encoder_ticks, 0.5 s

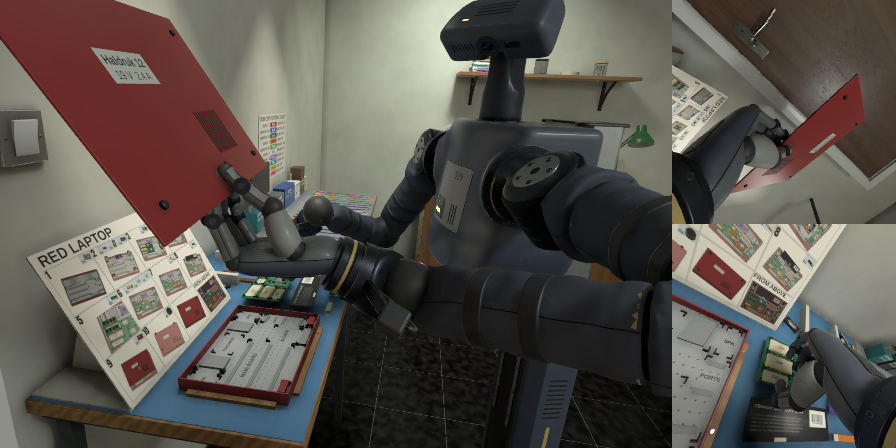R joints 11 38 -26 129 8 -98 61, 454 -259 71, 1 0 -100, 90 -44 1, 21, tips 16 21 106, 17 72 108, 6 43 74, -10 40 66, -22 39 60. L joints 47 90 -67 139 -55 -55 -60, 482 321 443, 49 -14 86, -87 3 50, 0, tips 14 -41 123, 21 -53 124, 3 -51 125, -13 -50 118, -28 -53 108. Torso joints 708. Base. Camera 416 723 522, -11 -95 -29, -99 10 4
2176,2484,1758,3510,2143,928,2744,21,16,21,106,17,72,108,6,43,74,-10,40,66,-22,39,60,2587,3077,1288,3631,1424,1426,1361,0,14,-41,123,21,-53,124,3,-51,125,-13,-50,118,-28,-53,108,708,0,0,2048

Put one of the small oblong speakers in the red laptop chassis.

2170,2480,1887,3395,2092,809,2904,22,16,21,106,16,71,108,6,44,74,-10,40,66,-21,39,59,2588,3076,1289,3631,1425,1425,1360,0,14,-80,99,19,-34,115,5,-37,117,-12,-48,117,-27,-53,108,707,0,0,2048
